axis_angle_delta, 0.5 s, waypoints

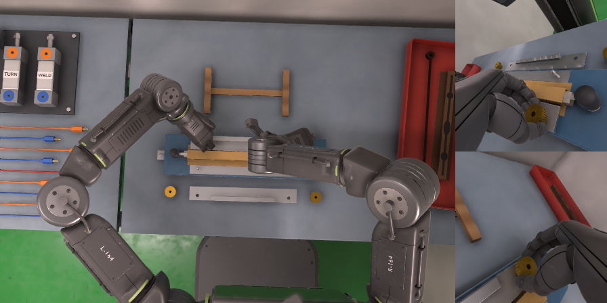R 457 -42 70, 0 0 -100, 42 -91 0, 22, tips 12 21 105, 20 56 105, 5 57 105, -9 36 47, -19 35 43. L 456 189 69, 0 -2 -100, 64 76 -1, 21, tips 12 -23 105, 20 -56 105, 5 -56 105, -8 -36 47, -18 -35 43. Base. Camera 300 108 1240, 11 1 -99, 3 -100 0

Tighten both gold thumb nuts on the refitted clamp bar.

right position: -0.1 0.1 0.0; rotation: -0.01 0.01 -1.00 5.1; gripper: 3.1; thumb: 0.1 -0.6 0.0; index: 0.0 0.6 0.0; middle: 0.0 0.6 0.0; ring: 0.0 0.0 0.0; little: 0.1 -0.1 0.1
left position: -0.1 0.0 0.1; rotation: 0.11 0.01 -0.99 4.9; gripper: 3.0; thumb: 0.1 0.5 0.0; index: 0.0 -0.6 0.0; middle: 0.0 -0.7 0.0; ring: 0.0 0.0 0.0; little: 0.0 0.0 0.1
base: 0.0 0.0 0.0
